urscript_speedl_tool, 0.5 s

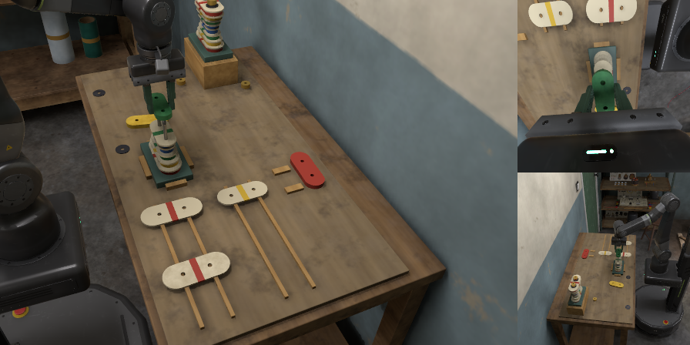R -193 629 915, 0 100 0, -92 0 -40, 37. Camera 823, 3 67 74, 100 -4 0

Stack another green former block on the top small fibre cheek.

speedl(in_tool([-0.001, 0.000, 0.016, 0.00, 0.00, 0.00]), a=5)
rq_move(200)
